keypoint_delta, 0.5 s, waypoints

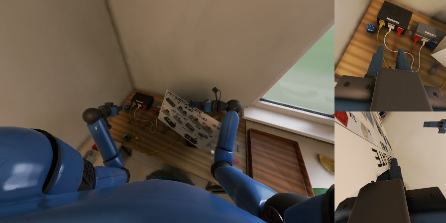R 150 532 440, -84 38 39, -54 -45 -71, 7. L -323 580 452, 11 67 74, 99 0 -15, 29. Base. Camera 899, 0 81 59, 100 0 0

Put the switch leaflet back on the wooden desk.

R324479594479508440493513446 L500500500 B500500500
